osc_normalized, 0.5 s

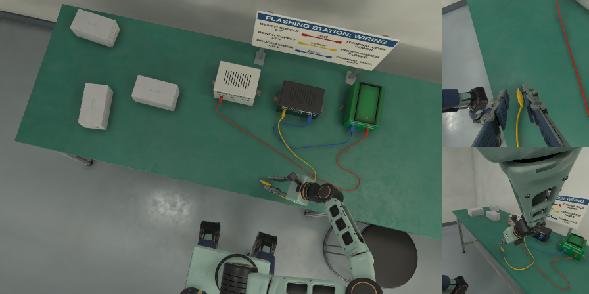R 384 -68 825, 11 62 -78, 98 -18 0, 27. Base. Camera 180 86 2317, 20 4 -98, 21 -98 0

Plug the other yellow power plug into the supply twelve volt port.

[0.016, 0.028, -0.247, -0.029, 0.008, -0.014, 0.61, 0.000, 0.000, 0.000]
